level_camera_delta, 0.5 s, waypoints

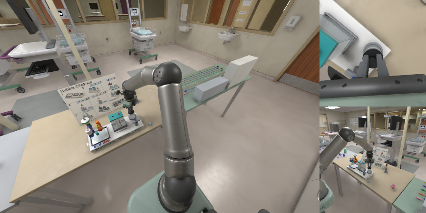R -225 593 571, -13 99 3, 23 0 97, 16. Base. Camera 706, 0 69 72, 100 0 0

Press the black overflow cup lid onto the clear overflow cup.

R500512500500500500484 B500500500
